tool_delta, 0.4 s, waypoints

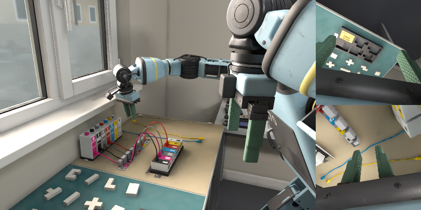R -122 386 1026, 14 98 16, -78 0 63, 26. L 152 186 381, -1 100 0, -7 0 -100, 110. Base. Camera 526, 0 31 95, 100 -1 0

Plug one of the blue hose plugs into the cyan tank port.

R477523511482488432500 L500500500 B500500500
